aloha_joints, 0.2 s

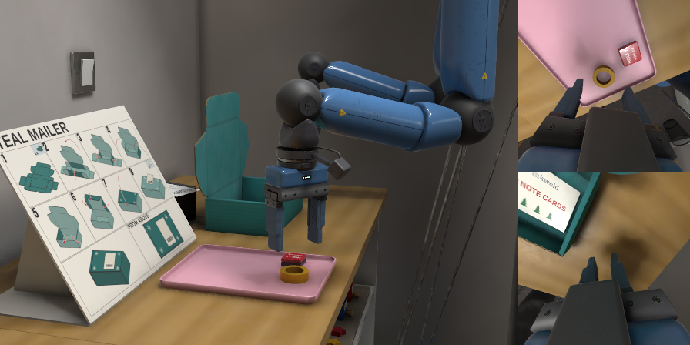R joints -14 -3 112 -3 -99 -27, 438 -138 107, 17 -1 -98, 63 -77 12, 26. L joints 36 -10 113 0 -103 -76, 317 388 74, 1 0 -100, -65 -76 -1, 70. Torso joints 782. Camera 84 1412 401, 27 -94 -20, -96 -28 0
[0.633, -0.175, 1.972, 0.006, -1.789, -1.335, 0.74, -0.241, -0.060, 1.953, -0.048, -1.723, -0.466, 0.27, 0.782]

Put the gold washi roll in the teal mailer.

[0.626, -0.175, 1.885, -0.003, -1.710, -1.330, 0.74, -0.243, -0.059, 1.952, -0.048, -1.723, -0.465, 0.27, 0.782]
